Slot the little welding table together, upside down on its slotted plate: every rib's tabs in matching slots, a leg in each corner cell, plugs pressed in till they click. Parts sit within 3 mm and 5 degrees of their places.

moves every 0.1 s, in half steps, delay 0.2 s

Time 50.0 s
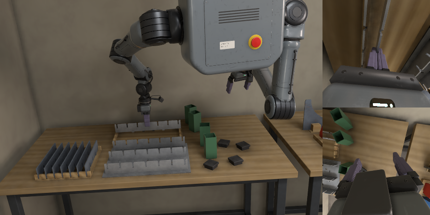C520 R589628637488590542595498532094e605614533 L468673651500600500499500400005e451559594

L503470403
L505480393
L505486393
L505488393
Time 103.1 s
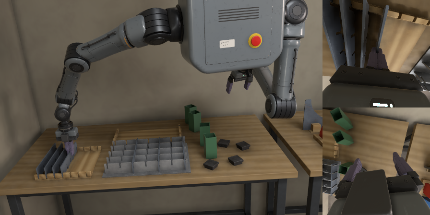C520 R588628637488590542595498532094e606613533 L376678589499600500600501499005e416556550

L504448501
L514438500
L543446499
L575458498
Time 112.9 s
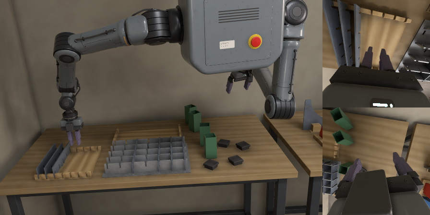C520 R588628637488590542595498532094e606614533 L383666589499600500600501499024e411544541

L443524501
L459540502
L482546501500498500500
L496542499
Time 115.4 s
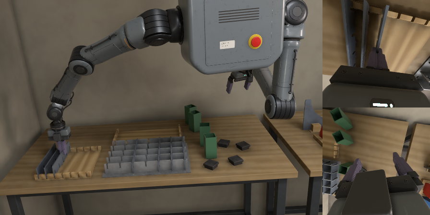C520 R589628637488590542595498532094e606614533 L368677589499600500600501499005e418558554

L567456498
L590472496
L600486498
L604492498
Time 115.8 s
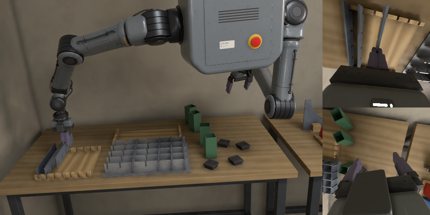C520 R588628637488590542595498532094e606614533 L376665589499600500600501500005e411546544

L604490498498502500500
L604490496
L604492498e499494496
L604492496e500496502
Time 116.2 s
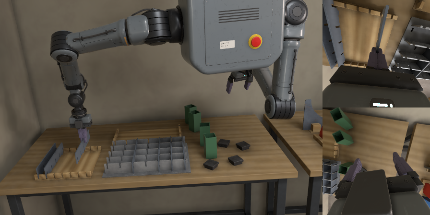C520 R589628637488590542595498532094e606614533 L398663588499600500600501499005e409542535

L604490498e501498508
L604492496e502502514
L604492496e504508523
L604492496e506510529
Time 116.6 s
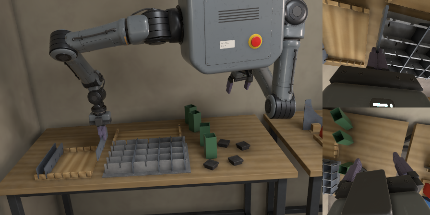C520 R588628637488590542595498532094e606613533 L421661588499600500600501499005e409541535

L604490498e508512538
L604490498e511516544
L602492498500502500500e516520551
L592494496e518518553
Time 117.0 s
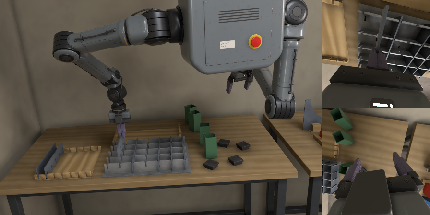C520 R588628637488590542595498532094e606614533 L445660587499600500600501499005e410543541

L580496496
L557508499498500498500
L538520500
L518522499
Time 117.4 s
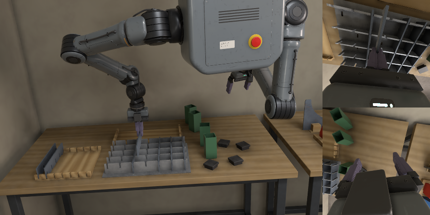C520 R589628637488590542595498532094e606614533 L465659587499600501600501498005e414547552

L504516501
L498508500
L498502500
hold
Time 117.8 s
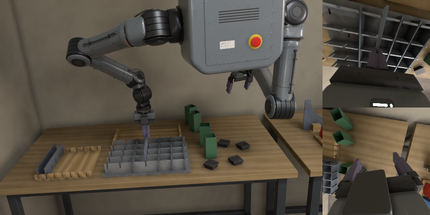C520 R589628637488590542595498532094e606614533 L470664587500600500600500498005e417551557

hold
L500504500
L500512500498500502500
L500518500
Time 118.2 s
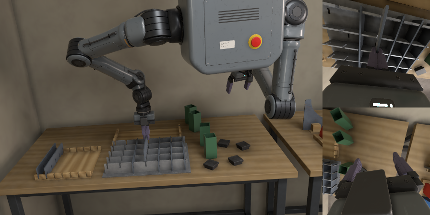C520 R588628637488590542595498532094e606614533 L470664587500600500600500498005e417552557

L500522500
L498524500
L500524500
L500524500
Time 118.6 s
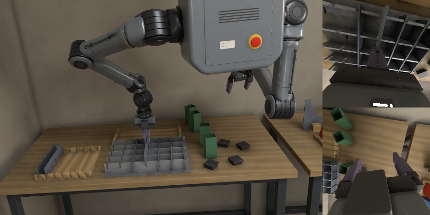C520 R588628637488590542595498532094e606614533 L470669587499600500600501498005e418554558

L500524500
L498522500
L500518500
L500512500
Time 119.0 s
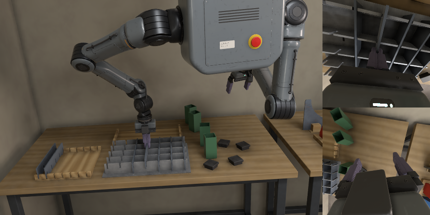C520 R588628637488590542595498532094e606614533 L470675587499600500600501498005e420557559

L500510500
L500510500
L500508500
L500504500
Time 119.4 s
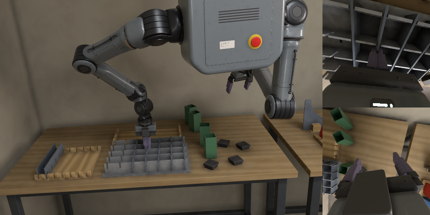C520 R588628637488590542595498532094e606614533 L470679587499600500600501498005e421559560

hold
hold
L500498500
hold
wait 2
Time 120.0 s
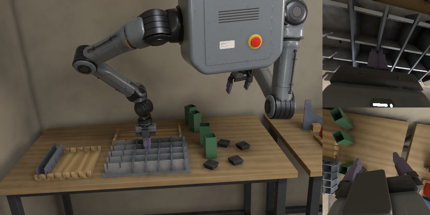C520 R588628637488590542595498532094e606614533 L470679587499600500600501498005e421560560

L500500500500500500519
hold
hold
hold
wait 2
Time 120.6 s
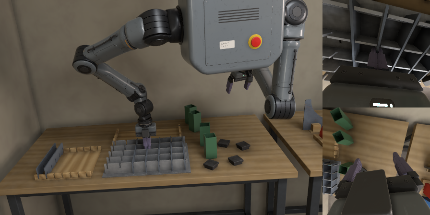C520 R588628637488590542595498532094e606614533 L470679587499600500600501498005e421560560

L500496500
L500484500
L498468500
L498450500
